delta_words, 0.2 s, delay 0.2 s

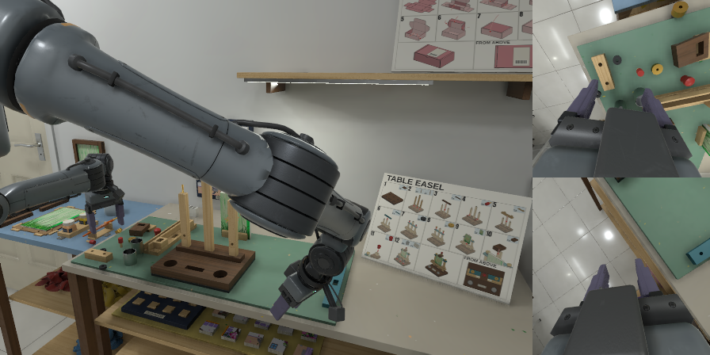R 46 504 679, -37 85 37, 71 1 70, 49. L -522 489 1079, -3 100 6, 71 -2 71, 80. Base. Camera 605, 0 29 96, 100 0 0

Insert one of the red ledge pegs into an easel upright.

R right 0 tipaway 0 L right 4 down 6 away 7 tipaway 9 cw 13 tipleft 3 close 42 B500500500
